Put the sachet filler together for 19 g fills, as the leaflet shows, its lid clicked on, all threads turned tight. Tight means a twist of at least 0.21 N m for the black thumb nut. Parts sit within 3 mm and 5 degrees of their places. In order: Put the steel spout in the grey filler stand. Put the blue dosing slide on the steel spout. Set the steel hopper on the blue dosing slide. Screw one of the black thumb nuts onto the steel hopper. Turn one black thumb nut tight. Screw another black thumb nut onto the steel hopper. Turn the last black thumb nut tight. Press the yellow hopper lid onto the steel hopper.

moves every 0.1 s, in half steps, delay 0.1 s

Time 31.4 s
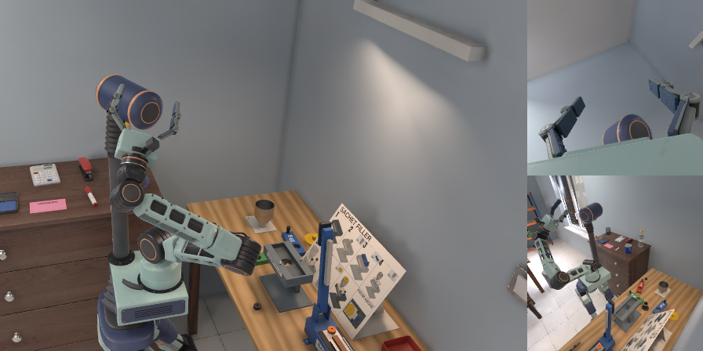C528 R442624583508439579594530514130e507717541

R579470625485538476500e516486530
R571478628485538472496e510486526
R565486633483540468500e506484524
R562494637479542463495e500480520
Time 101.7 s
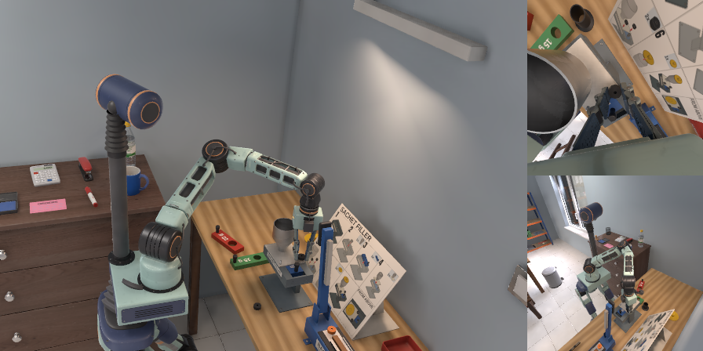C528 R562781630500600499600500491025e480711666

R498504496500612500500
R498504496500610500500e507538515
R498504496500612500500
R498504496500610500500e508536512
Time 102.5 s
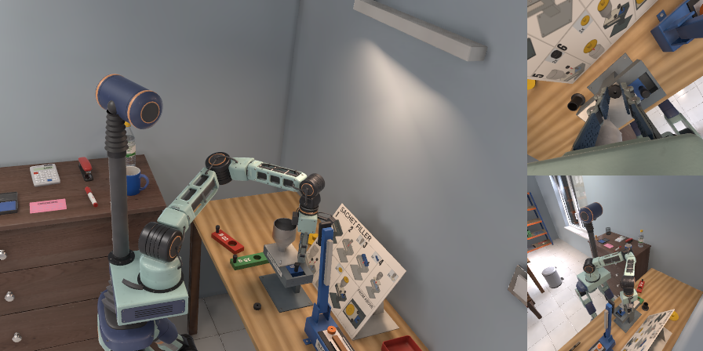C528 R561781630501600499484499401028e484725671

R498500501498420501500e493478494
R500500500498398501500e493478494
R501500502500392500500
R502500499500390500500e491468491
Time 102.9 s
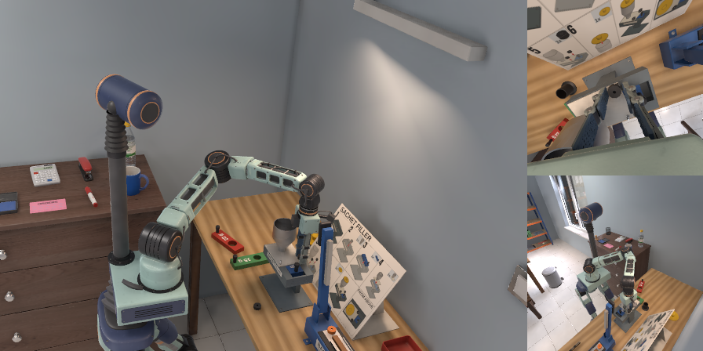C528 R561782630500600499532499405034e483722670

R500500500500390500500
R500500500498390501500e492466486
R500498500500388500500e492468486
R500498500500390500500
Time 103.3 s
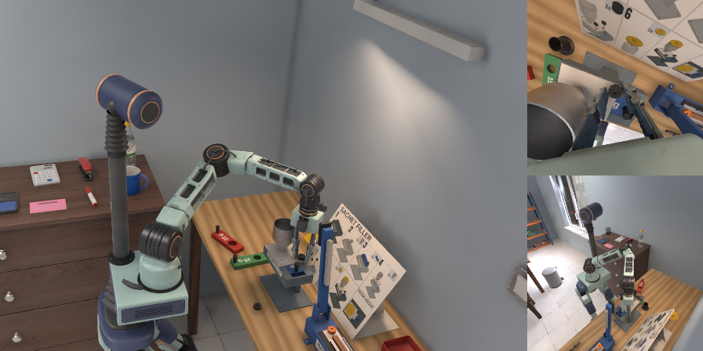C528 R561782630500600499592499460034e481714668

R500500500498392501500
R498500501498390501500e492464482
R500500500500388500500
R500500500500392500500e494464476
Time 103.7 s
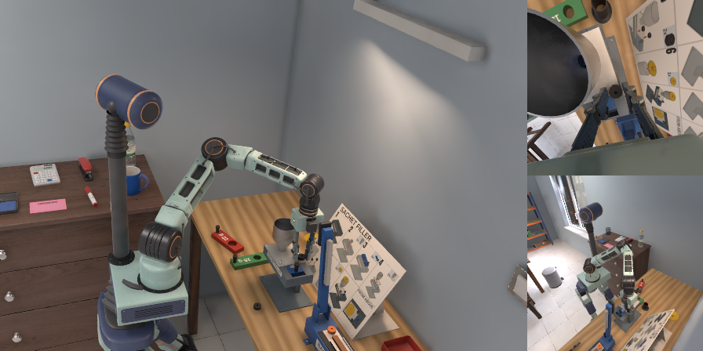C528 R561782630500600499591500542034e479706664

R500498500500390500500
R500498500498392501500e495466474
R500498500500390500500
R501500502500390500500e497466470
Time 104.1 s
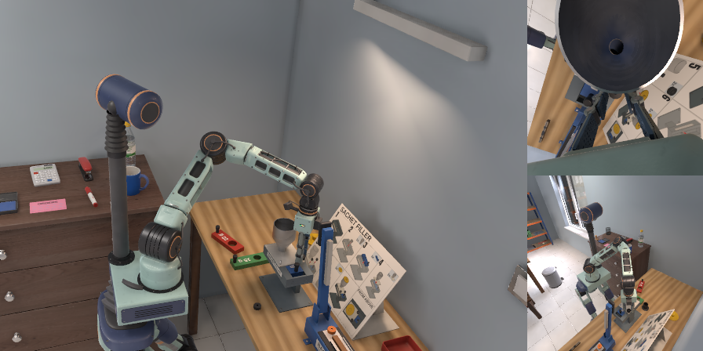C528 R561782629500600499530501595034e478697658

R500498500500388500500
R500500500498388501500
R500500500498392501500e498470466
R501498502500390500500
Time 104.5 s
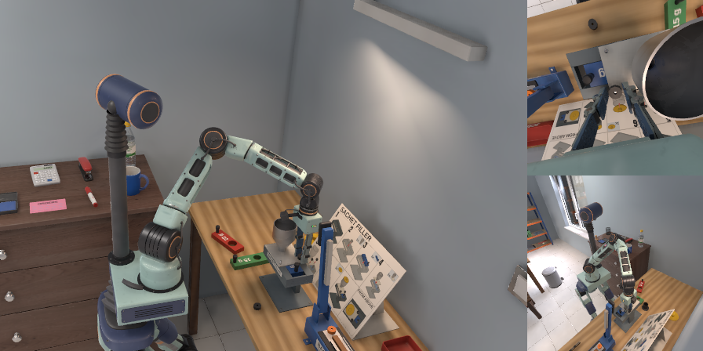C528 R561782629500600499449501586034e478689650

R498498501500390500500e499474465
R500498500500390500500
R501500502500392500500
R502500499500402500481e501480469
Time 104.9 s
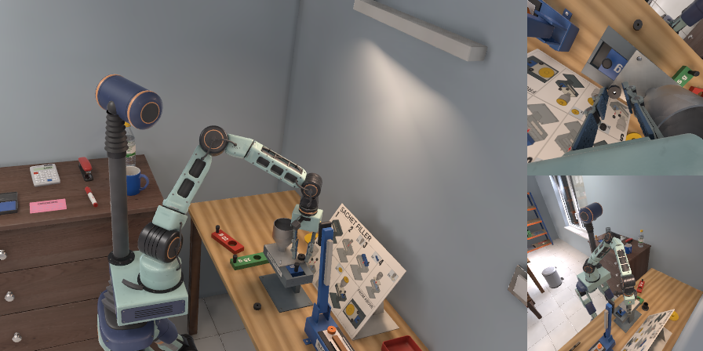C528 R561782630500600499402500520034e478684642

R499500498499462498500
R498500501500532500500
R498500501500580500500
R498500501500604500500e496524539
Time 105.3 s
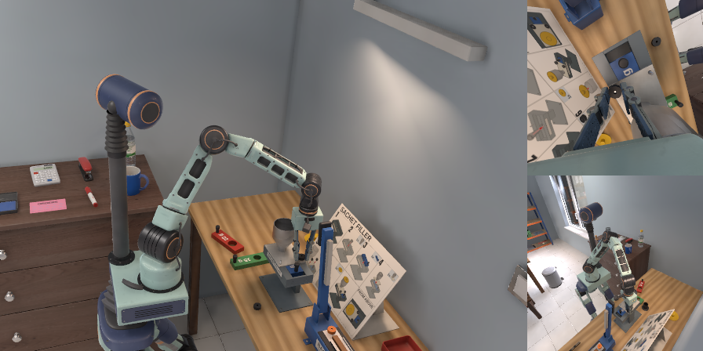C528 R562782629501600499400501491026e478682639

R498500501500612500500
R498502501502610499500e498530543
R498502501502610499500
R498502501500610500500e500534539
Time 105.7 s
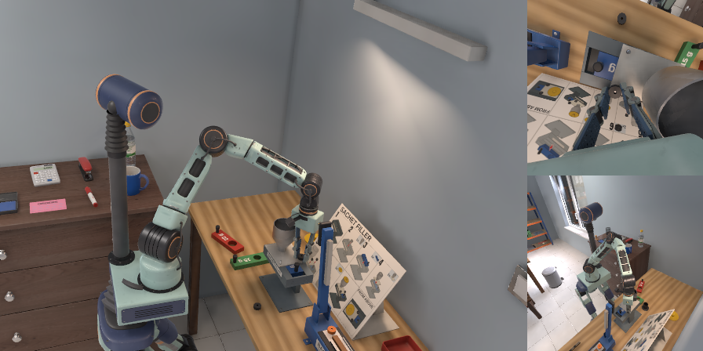C528 R561782630501600499425501566026e478687647

R498502501500612500500
R497502499502608499500e503538536
R499502498502610499500
R499502498502612499500e506540532
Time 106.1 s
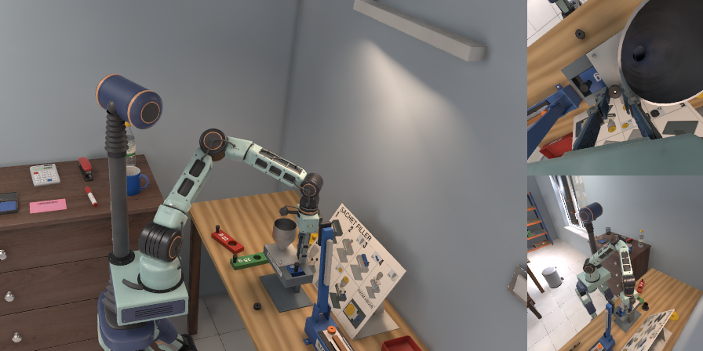C528 R561782630501600499498501600026e478695655

R499502498502612499500
R499502498502610499500e506540528
R499502498502610499500
R498504496502612499500e506538524
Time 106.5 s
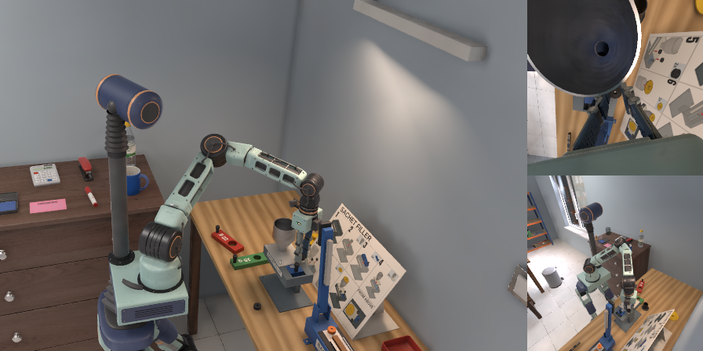C528 R561781630501600499573500568025e479703662

R498504496502612499500
R498504496500604500500e506536519
R498504496500578500500
R498504496500552500500
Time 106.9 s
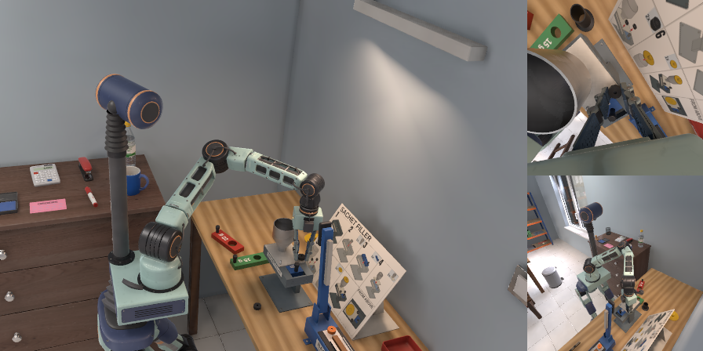C528 R562781630500600499600500493025e481711666

R498504496500538500500
R498504496500536500500e501518508
R498504496500538500500
R498504496500542500500
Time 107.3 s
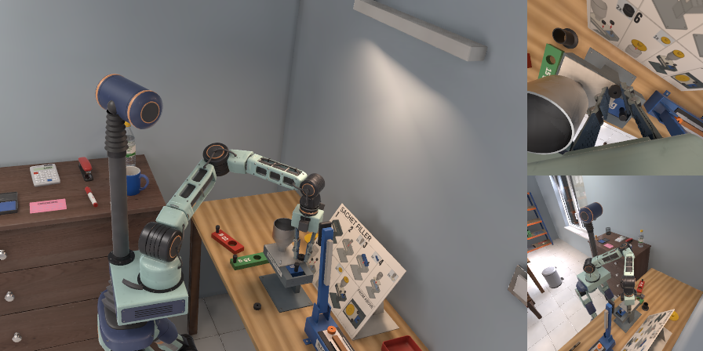C528 R562781630500600499592499460025e481714668

R498504496500568500500e502522510
R498504496500596500500
R498504496500608500500e506536513
R498504496500610500500
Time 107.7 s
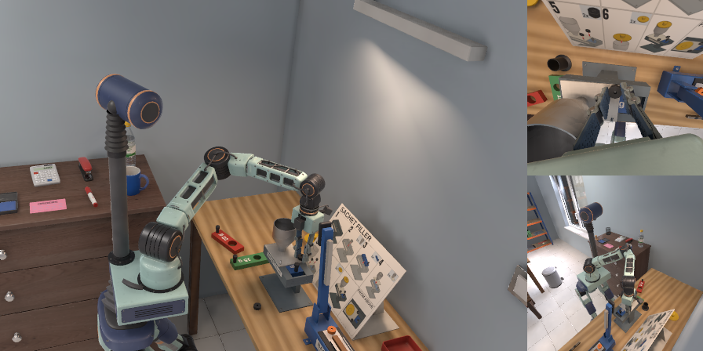C528 R562781630500600499560499420025e482718669

R498504496500612500500e507534510
R498504496500602500500
R497504497500562500500
R497504497500522500500
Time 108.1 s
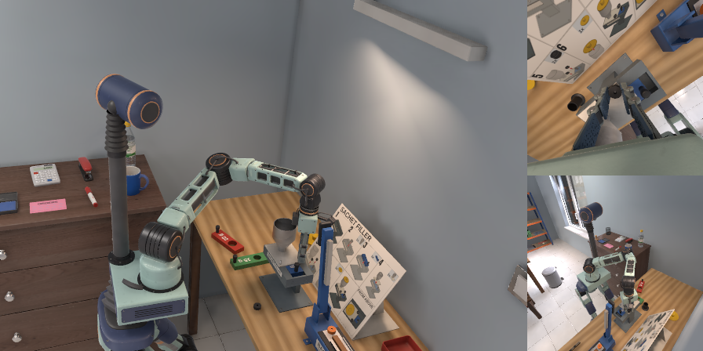C528 R562781630500600499483499401025e484725671

R497504497500504500500
hold
R500500500
hold
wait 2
